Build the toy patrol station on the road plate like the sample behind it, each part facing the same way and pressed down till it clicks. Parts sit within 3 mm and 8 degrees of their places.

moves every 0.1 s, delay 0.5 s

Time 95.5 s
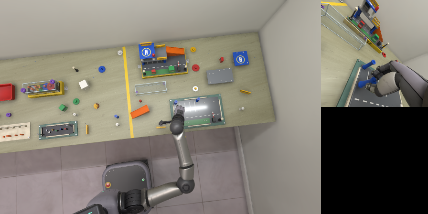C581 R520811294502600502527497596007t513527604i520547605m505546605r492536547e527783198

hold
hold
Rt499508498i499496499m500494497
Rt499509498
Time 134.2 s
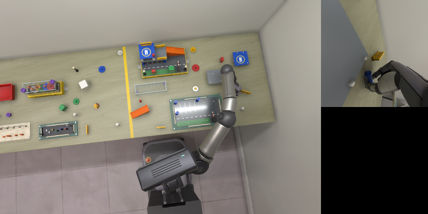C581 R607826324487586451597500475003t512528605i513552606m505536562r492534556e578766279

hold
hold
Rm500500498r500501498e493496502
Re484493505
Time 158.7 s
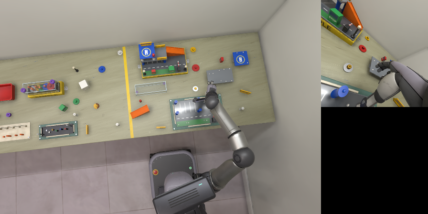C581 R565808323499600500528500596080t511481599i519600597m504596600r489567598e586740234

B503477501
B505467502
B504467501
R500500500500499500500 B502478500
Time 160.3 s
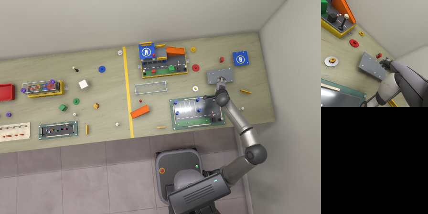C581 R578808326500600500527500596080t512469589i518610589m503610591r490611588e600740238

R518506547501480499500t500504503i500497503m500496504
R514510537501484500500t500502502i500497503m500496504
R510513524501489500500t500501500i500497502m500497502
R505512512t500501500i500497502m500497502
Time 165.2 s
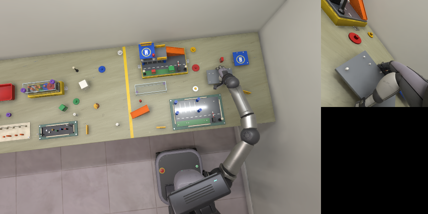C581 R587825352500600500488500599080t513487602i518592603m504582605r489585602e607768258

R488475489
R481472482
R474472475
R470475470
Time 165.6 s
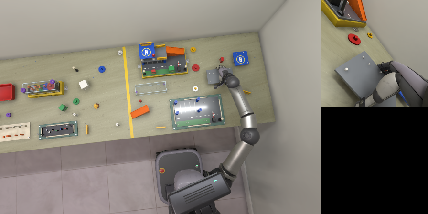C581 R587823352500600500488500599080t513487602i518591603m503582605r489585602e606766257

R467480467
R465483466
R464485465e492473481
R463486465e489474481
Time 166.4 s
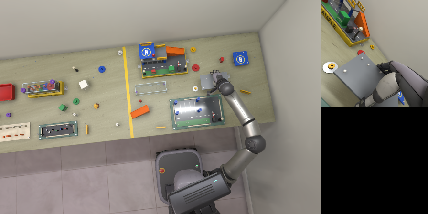C581 R571808337500600500488500599080t512486602i518593603m503582605r489586602e605750246

R463490465e484482484
R463492465499499500500e483483484
R463497465
R464502466
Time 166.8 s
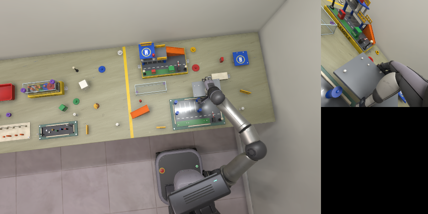C581 R560804327500600500488500599080t512486602i518593603m503582605r489586602e602743241

R472510473
R481516481
R489518490
R495515496
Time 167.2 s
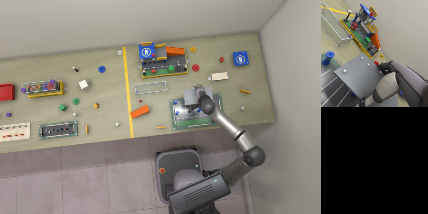C581 R545800313500600500487500599080t512486602i518593603m503582605r489586602e594735233

R498511499
R500506500t500503501i499495502m500497501r501498501
R500503500
hold
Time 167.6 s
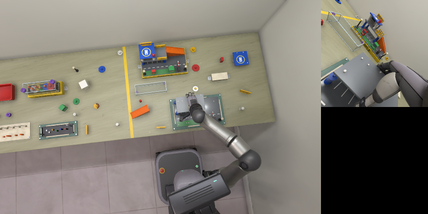C581 R536804304500600500487500599080t512486602i518593603m503582605r489586602e588732231

hold
Rr500499500
hold
hold
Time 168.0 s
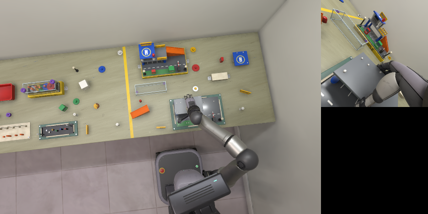C581 R535808303500600500487500599080t513486602i518593603m503582605r490586602e587732232

R499499499500500501500
R500499500500500503500
R500500500500500504500
R500500500500500504500t498505501m501498500
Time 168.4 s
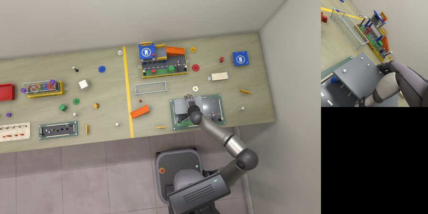C581 R535808303500600500487500599080t514485602i518593603m503582606r490585602e587732232

R500500500500499504500
R500499500500499504500
R500500500500500504500
R500500500499500504500
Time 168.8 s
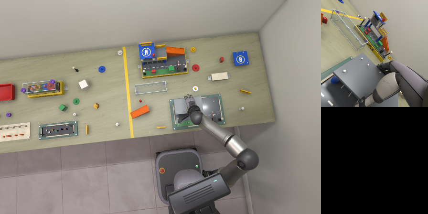C581 R535808303498600500487500599080t513485602i518593603m503582606r490585602e588732232

R499501500499500503500
R500502500500500503500
R499502500500500502500
R499502499
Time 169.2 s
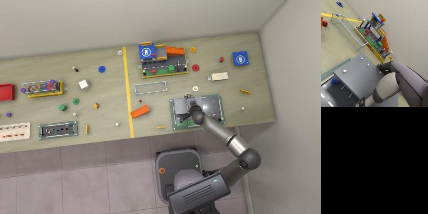C581 R535809304493600499486500599080t513487602i518593603m504582606r490586602e590733232

R499505499
R500508499e493499500
R500508500
hold
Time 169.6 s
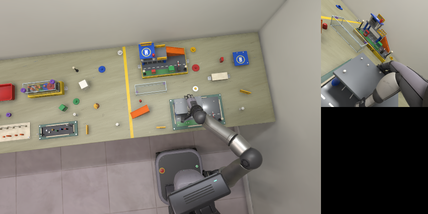C581 R535809304488599499486500599080t513487602i518593603m504582606r490586602e592734233

hold
hold
Rt499502501i500495502m500498500
R499499499t499501500i500496501m500499500r500499500
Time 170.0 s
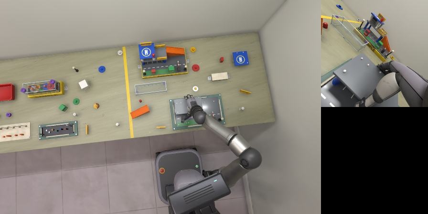C581 R535811304488599499486500599080t513487602i518593603m504582606r490586602e591734233

Rt500501500i500499500r500499500
Rt500501500i500501499m500501500r500501500
Rt500499499i500502498m500503500r500503500
Rt500498499i500504498m500504500r500505500
Rt498497498i500506496m500505500r500505499
Rt500493495i500511492m500515494r500512494
Rt497495497i500510492
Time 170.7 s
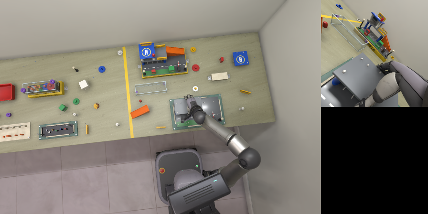C581 R535812304488599499486500599080t513484601i518593602m504583606r490586602e590734233

Rt501498499i500505495
Ri500498500
R499498500
R499490500i500497502
R499482501
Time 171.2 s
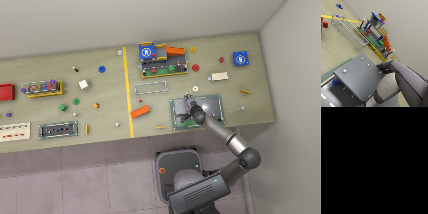C581 R535812304488599499486500599080t512478597i518602598m504596602r490597598e590734233

R499479509501500498500
R498482519501500495500
R497490529501500493500
R497497532501500492500
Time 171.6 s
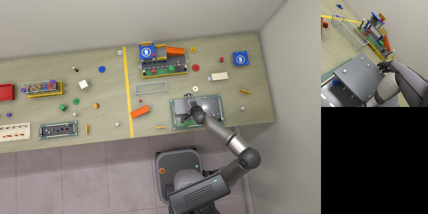C581 R535812304488599499486500599080t513479598i518600598m504599600r490600596e590734233

R497505528501500493500
R498511520501500495500e482505514
R499514511501500497500e486503509
R500514505
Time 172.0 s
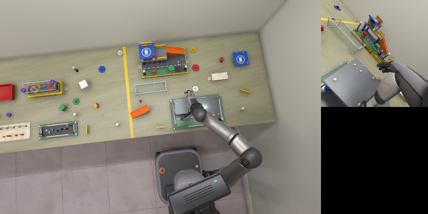C581 R535805308491600499486500599080t513479598i518599598m504599600r490600596e592735234

R500512502
R500512501
R500513501t499502501
R501514500t499503501
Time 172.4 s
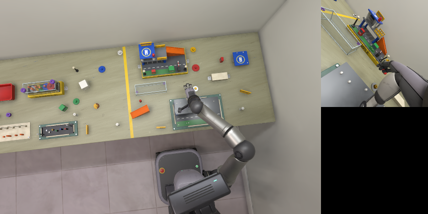C581 R534807317499600500486500599080t513479598i518599598m504599600r490600596e587738241

R501513500
Rt499504501
hold
R501512501
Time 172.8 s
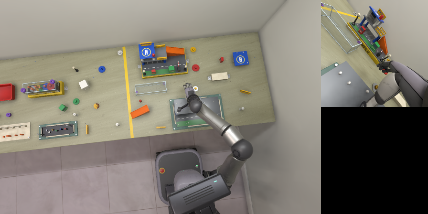C581 R534810318500600499486501599080t513477597i518599598m504599600r490600596e585739243

Rt501504502
R501511501
R500505500
R499498499
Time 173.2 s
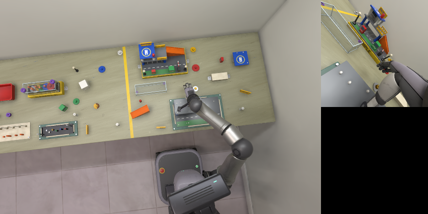C581 R534810318500600497486503599080t513478597i518599598m504599600r490600596e585740244

R500489499t501504502
R503480500t500504502
R514471503503499500500
R525468506502498500500t499499500
R529473507t499497499
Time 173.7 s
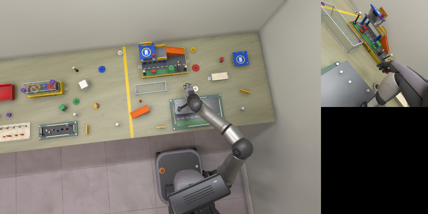C581 R535810318500600497486503599080t513479597i518599598m504599600r490600596e586740244

R526480506500498500500e520502494
R516488504500499500500e511501496
hold
hold
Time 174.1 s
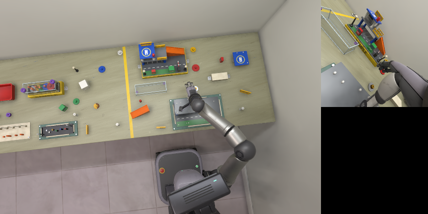C581 R539801319500600500485500599080t513482599i518599598m504599600r490600596e591739241

hold
hold
Rt500501500i500499501r500499500
Rt500504503i501496504m500497502r499484503
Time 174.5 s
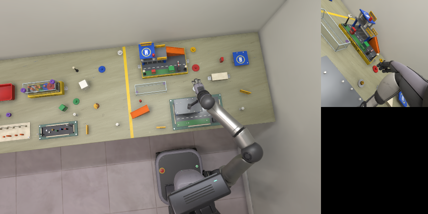C581 R546796321500600500484500599080t512480598i518599598m504599600r490600596e596739239

Rt500507504i502492505m501494504r500449494
Rt501508505i502491505m502492505r502438470
Rt500507503m501493504r503455460
Rr502482466
Rm500498501
Rr500499493
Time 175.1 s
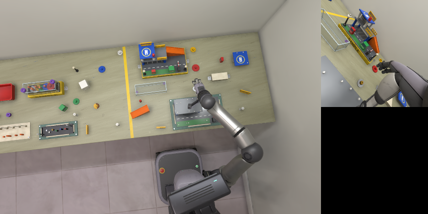C581 R546796321500600500484500599080t512481600i518598600m504598601r489590598e596739239

B500501501
B502506505
B504515513
B507525523
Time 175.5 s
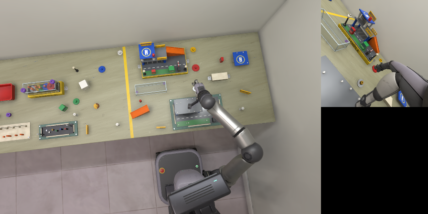C581 R546796321500600500484500599080t512489603i520590604m505590605r491534558e596739239

B510535532
B512544539
B513552546
B514557551
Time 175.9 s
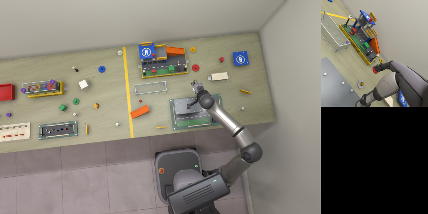C581 R543796321500600500483500598080t512489603i520589604m505590605r491534555e594739240

B515561555
B516563557
B516564557
B515562555
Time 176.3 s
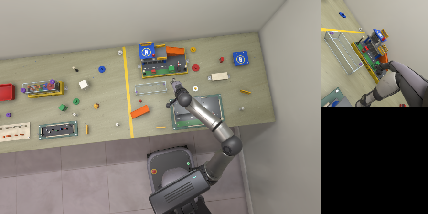C581 R505796324500600500470500596080t512489603i520589604m505590605r491534555e565739249

B514558552
B514553548
B512546542
B510538535
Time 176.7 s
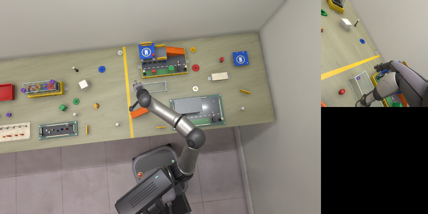C581 R452796319500600500454500589080t512489603i520589604m505590605r491534555e524739256

B508529527
B506519517
B503509508
B506506507
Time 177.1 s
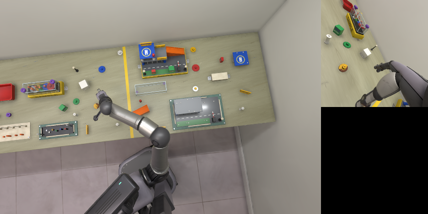C581 R411796308500600500443500582080t512489603i520589604m505590605r491534555e496739256

B515512517
B527522529
B536530539
B540534542
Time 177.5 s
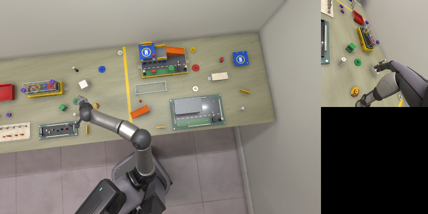C581 R390796300500600500437500578080t512489603i520589604m505590605r491534555e475739254

B538532540
B530525532
B518515521
hold
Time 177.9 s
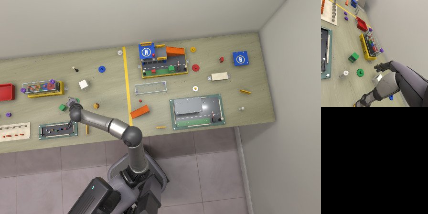C581 R373796299499600500432499574080t512489603i520589604m505590605r491534555e463739257

hold
hold
hold
hold
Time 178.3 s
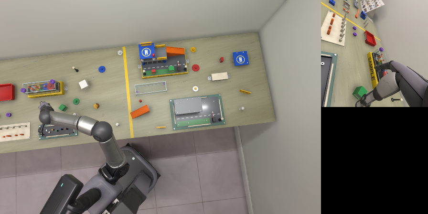C581 R337797293501600500424500565080t512489603i520589604m505590605r491534555e429739262

hold
hold
R505507505t500501501i500498501m500498500
R509515512500499500500t500510501i500490501m500490500
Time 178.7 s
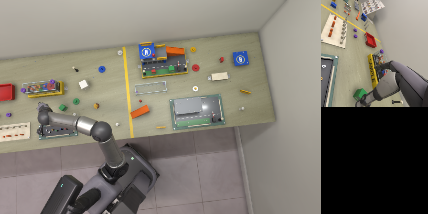C581 R339796293500600500424500565080t512489603i520589604m505590605r491534555e429739262

R515525519500498500500t500511501i500488501m500488500
R517531522t500514501i500488500m500488500
R514531518500498500500t500513500i500490500m500488500
R510528512t500508500i500495500m500492500
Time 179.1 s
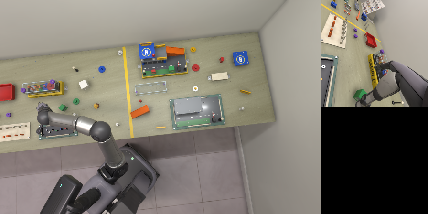C581 R339796293500600500424500565080t512489603i520589604m505590605r491534555e429739262

R505520505t500502500i500499500m500499500
R502514501t500503500i500498500m500497500
R500507499t500503500i500496500m500496500
Rt500504500
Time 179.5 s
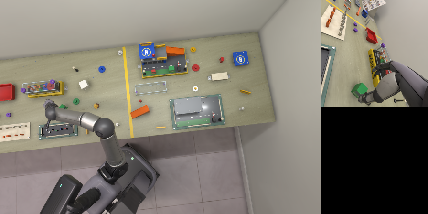C581 R344807301500600500423500563057t512505605i520574605m505575605r491534555e433743268

Rt500501500i501500500m500499500
Rt500501500i501500500m500499500
Ri500499500
R500500499t500502500i500498500m500498500
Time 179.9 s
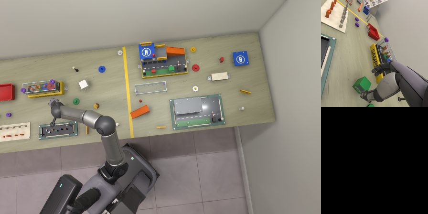C581 R346813302500600500422500563050t512509605i520572605m505571605r491534555e433745269

R500506500t500507499i499496499m500496499r500500498e496499499
R500514500t500502500i500499500m500498500r501500500e494500500
R500519500t500506499i500496499m500496499r500500499e492501500
R500519500t500503500i500495500m500496500r500500501
R500513499m500495500
Rt500503501i500496501m500496501
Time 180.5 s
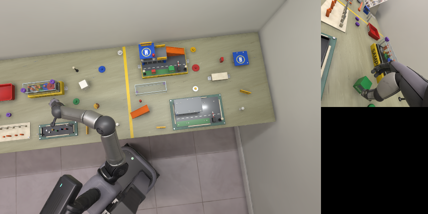C581 R346813302500600500422500563043t513512605i520568605m505567605r491534555e433745269

Ri500496500m500496500
Rt500504500i500496500m500495500
Rt500505500i500495500m500495500
Rt500501500i500496500m501500500
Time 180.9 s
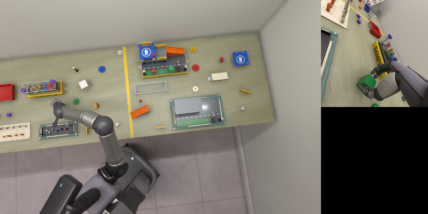C581 R346819303500600500422500563034t513517604i520564605m505563605r492534554e430745269

Rt500502500i500499500m500499500
R500497499t500507498i500499499m500497498
R501488500t501512497i499497499m500494498r500500497
R504476501t501513497i499495499m500494498
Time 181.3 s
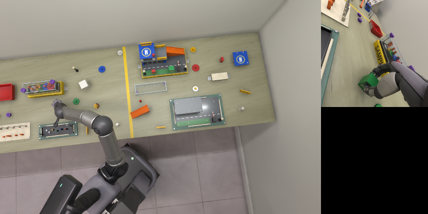C581 R346821303500600500422500563026t513520605i520559605m505558605r492534555e430745269

R512461503500501500500
R520451505i500494499m500493498r500500498
R526446507500502500500r500500498e534495494
R528447507500502500500r500500498
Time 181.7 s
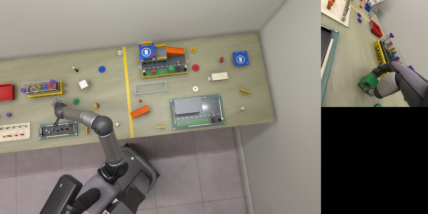C581 R346820303500600500422500563025t513520605i520558605m505557605r492534555e430745269

R525455506500502499500e527501497
R520464505r500500498e522506502
R512479503500501499500e513506503
Re506503502
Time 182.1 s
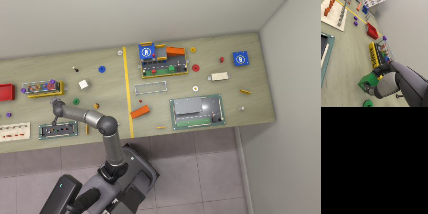C581 R349809304500600500423500564024t513521605i520558605m505557605r492534552e437744269

Rr500501498
R499499499
hold
B499499499
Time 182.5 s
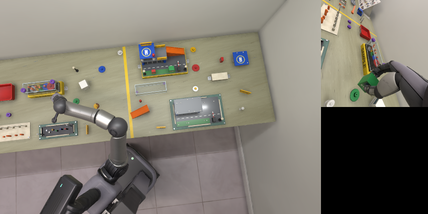C581 R359791307500600500424500565023t513521605i520557605m506557605r492534550e449745268

Rr500501499 B496496495
B490490487
B483483477
R503498499500500501500 B476476468
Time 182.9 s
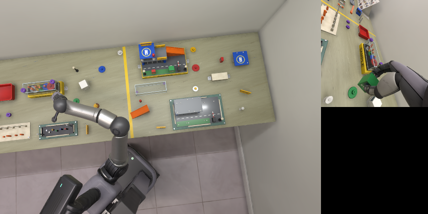C581 R360790307500600500425500566023t513521605i520557605m506557605r492535547e449745268

B470470459
B465466452
B460462446
B456458441
